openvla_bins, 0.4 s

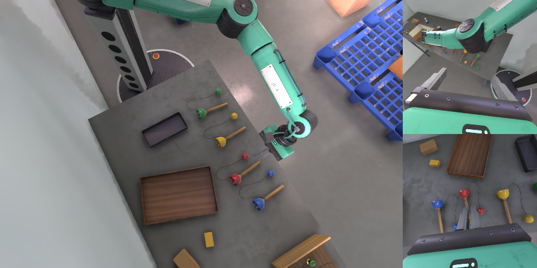R 199 78 906, -49 52 70, -51 -82 26, 5. L 191 -495 754, -28 85 45, -77 -48 42, 110. Camera 1031, 0 -29 -96

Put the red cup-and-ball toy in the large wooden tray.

133 151 168 128 124 117 74 128 128 128 128 128 128 255
